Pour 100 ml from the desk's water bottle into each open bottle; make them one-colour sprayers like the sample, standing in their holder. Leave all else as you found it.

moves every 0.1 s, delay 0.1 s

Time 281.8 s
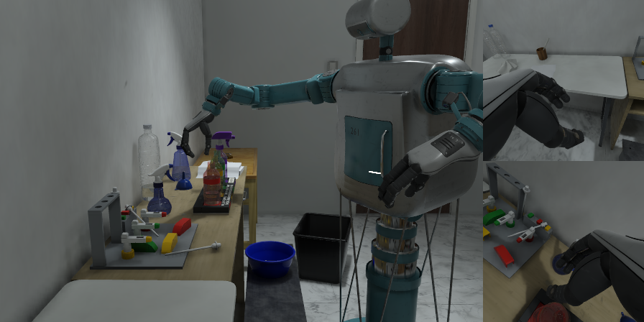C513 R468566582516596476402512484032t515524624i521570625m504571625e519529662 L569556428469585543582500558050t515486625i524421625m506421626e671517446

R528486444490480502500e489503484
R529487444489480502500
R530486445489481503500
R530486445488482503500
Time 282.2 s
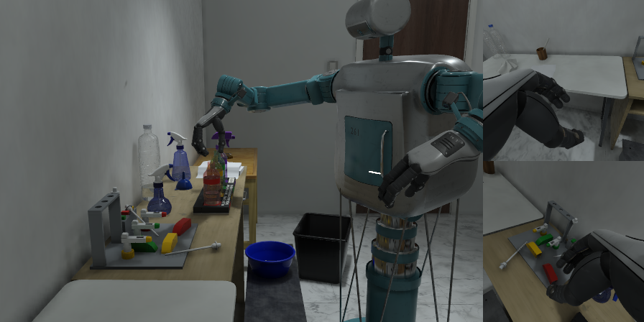C513 R481560559521592467411505456032t515524624i521570625m504571625e514531654 L568556428469585543582500558050t515486625i524421625m506421626e671517446

R530486445488482504500
R530487445487482504500
R530487445487483505500e490510470
R530487445487483505500e491510468
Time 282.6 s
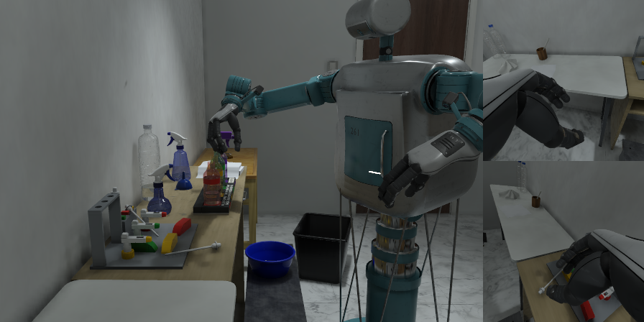C513 R495554536526587457425490435032t515524624i521570625m504571625e510536642 L568556428469585543582500558050t515486625i524421625m506421626e671517446

R531487445487484506500e493511465
R530488448486486506500e495513465
R527489452487488505500
R520492463490491504500
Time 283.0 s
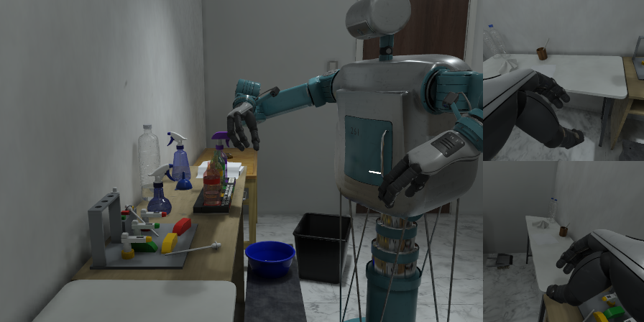C513 R508548514530580447442472424032t515524624i521570625m504571625e508541627 L569557428470585543582500558050t515486625i524421625m506421626e671517446

R513494476493494503500
R507497489
R502499496499499500500
R500500500
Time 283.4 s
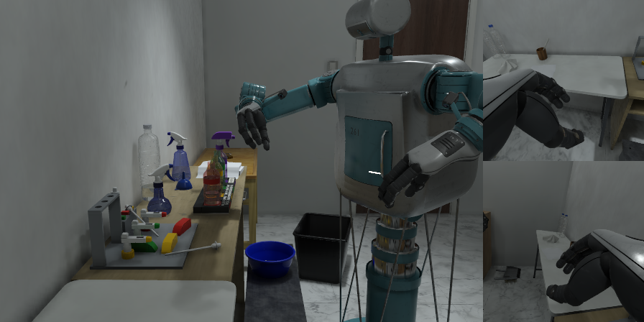C513 R512547507531577444447465423032t515524624i521570625m504571625e508542622 L568556428469585543582500558050t515486625i524421625m506421626e671517446

hold
hold
hold
hold
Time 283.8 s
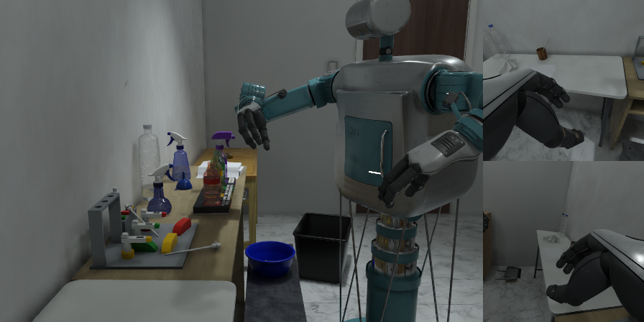C513 R512546507531577444447465423032t515524624i521570625m504571625e508542622 L568556428469585543582500558050t515486625i524421625m506421626e671517446

hold
hold
B500500498
B500499492
